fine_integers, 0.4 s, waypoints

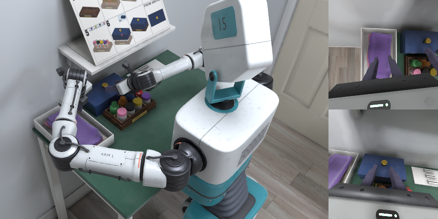R 628 -80 119, 78 -4 -63, -5 -100 0, 47. L 602 150 142, 30 -12 -95, 10 -98 15, 37. Base. Camera -263 754 1194, 41 -58 -70, -76 -64 8
62823,-8050,11936,28130,-667,13497,4672,60222,14997,14152,29645,1838,4500,3704,0,0,0

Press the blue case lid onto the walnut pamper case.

68277,-8763,8579,27820,-660,14046,4672,60226,15005,14144,29644,1837,4496,3704,-2,-3,2
